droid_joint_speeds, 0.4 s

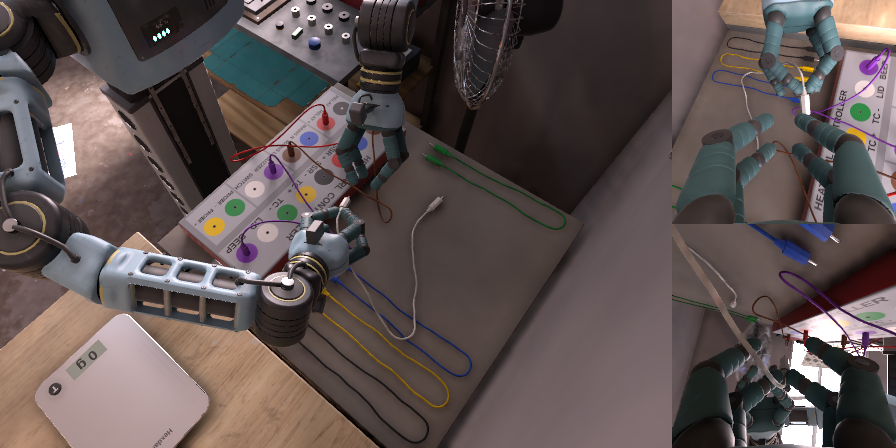R joints 72 37 -84 68 -40 75 -13, 502 -67 121, -29 82 -50, -90 -42 -15, 44, tips 19 -30 131, 19 30 131, -19 8 126, -19 -8 126. L joints 106 38 -112 109 -87 40 -95, 498 13 160, 28 -50 -82, -95 -29 -15, 21, tips 19 19 131, 19 -18 131, -19 -17 131, -19 17 131. Torso joints 731. Base. Camera 745 -328 751, -34 35 -87, 77 64 -4

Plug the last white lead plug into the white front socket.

[0.00, 0.01, 0.00, 0.02, 0.00, -0.01, 0.01, 0.61, 0.000, 0.000, 0.000, 0.000, 0.000, 0.000, 0.000, 0.000, 0.000, 0.000, 0.000, 0.000, -0.30, -0.37, 0.04, -1.13, 0.47, 0.78, -1.41, 0.84, 0.000, -0.002, 0.001, 0.000, 0.004, 0.000, 0.000, 0.000, 0.000, 0.000, 0.000, 0.000, 0.000, 0.000, 0.000, 0.000]
